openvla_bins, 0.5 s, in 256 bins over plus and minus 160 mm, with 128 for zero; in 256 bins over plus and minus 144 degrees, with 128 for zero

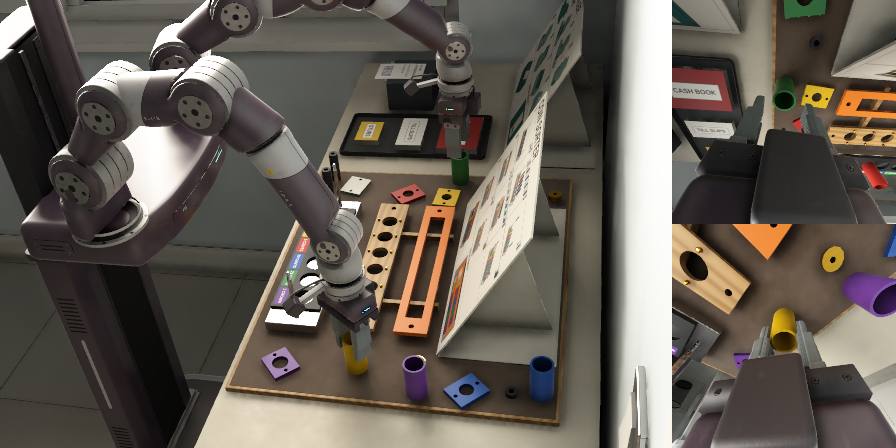R 28 195 1410, 12 79 60, 63 41 -66, 35. L 249 -164 1770, 12 79 60, -35 60 -72, 54. Base. Camera 1071, -12 -79 -60

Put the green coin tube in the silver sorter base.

126 114 122 128 128 128 82 128 128 128 128 128 128 146 128 128 128
